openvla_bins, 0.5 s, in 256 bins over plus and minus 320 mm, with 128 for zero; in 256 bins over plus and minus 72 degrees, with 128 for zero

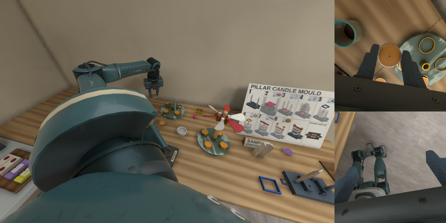R 480 151 -83, 0 76 65, 49 57 -66, 110. L -90 -115 753, -8 62 78, 93 -24 28, 36. Base. Head 61 41. Camera 1356, 0 -76 -65

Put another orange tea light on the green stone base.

128 128 128 128 128 128 255 128 128 128 128 128 128 76 147 108 120 128 128
